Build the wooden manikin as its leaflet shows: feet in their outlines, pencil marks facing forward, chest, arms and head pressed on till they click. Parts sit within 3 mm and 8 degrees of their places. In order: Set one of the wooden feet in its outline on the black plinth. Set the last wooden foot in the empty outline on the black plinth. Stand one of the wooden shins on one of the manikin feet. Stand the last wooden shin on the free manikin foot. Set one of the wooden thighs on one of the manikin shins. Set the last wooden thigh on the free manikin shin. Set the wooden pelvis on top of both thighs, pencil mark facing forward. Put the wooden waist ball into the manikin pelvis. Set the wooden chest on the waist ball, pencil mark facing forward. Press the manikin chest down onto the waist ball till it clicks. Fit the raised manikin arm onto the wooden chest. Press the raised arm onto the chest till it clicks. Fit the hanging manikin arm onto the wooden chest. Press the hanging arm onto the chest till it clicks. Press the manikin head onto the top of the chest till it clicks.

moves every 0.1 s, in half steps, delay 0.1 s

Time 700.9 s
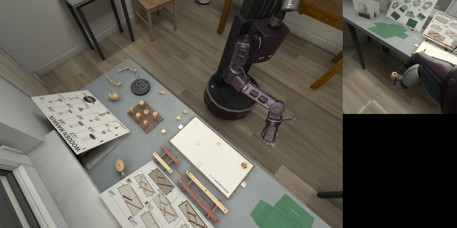C563 R625712316534591478445501417006t513524605i513549606m506537557r492534550l482534545e578672397

R501454502e500458500
R500458503e497458500
R501456502e500456500
R501454502e500456500
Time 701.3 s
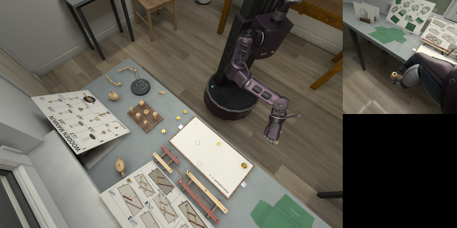C563 R625703316534591478445500417006t513524605i513549606m506537557r492534550l482534545e578661397

R501456502e500460500
R501462502e500462500
R501470502e500466500
R503478503e499474498
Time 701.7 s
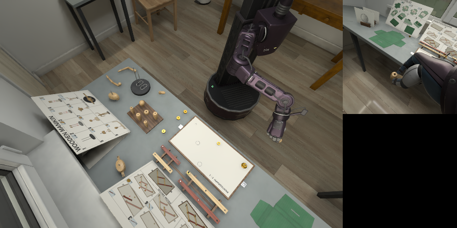C563 R626695316534591478445500417006t513524605i513549606m506537557r492534550l482534545e579653397

R501486504e499484498
R500492503
hold
hold
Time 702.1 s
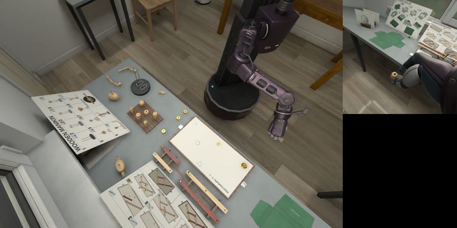C563 R625694316534591478445501417006t513524605i513549606m506537557r492534550l482534545e578651397

hold
hold
R501490502e502494499
R501478502e502482499
R501464502e500468500
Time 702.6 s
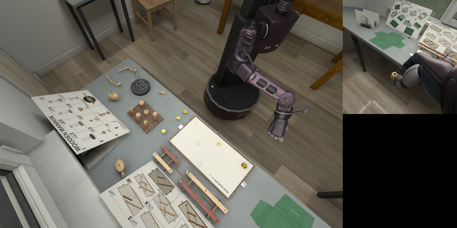C563 R625693316534591478445500417006t513524605i513549606m506537557r492534550l482534545e578651397

R503452503e500458500
R503448503e500456500
R501446502e500454500
R501452502e500456500
